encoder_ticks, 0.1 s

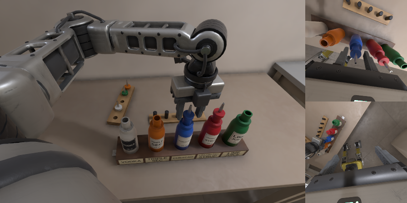R joints 158 27 -125 84 -34 103 -136, 372 -159 1302, 0 0 -100, 0 -100 0, 110. L joints 85 40 -82 115 -92 96 -60, 387 125 982, 0 0 -100, 71 -70 0, 46. Torso joints 429. Base. Head 36 45. Camera 106 48 1305, 57 42 -71, 59 -81 0
3846,2355,624,2999,1660,3216,497,110,3013,2498,1110,3352,1002,3135,1368,46,429,0,0,2048,2458,2560

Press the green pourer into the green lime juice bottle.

3845,2355,624,3000,1659,3215,497,110,3014,2497,1112,3351,1004,3136,1368,46,430,0,0,2048,2457,2559
